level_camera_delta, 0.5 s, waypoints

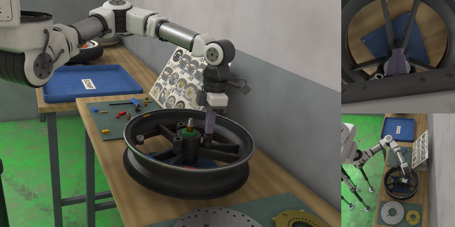R 146 408 846, 1 100 0, 16 0 -99, 0. Base. Camera 541, 3 40 92, 100 -8 0

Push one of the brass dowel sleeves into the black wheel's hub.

R500479500500500501500 B500500500
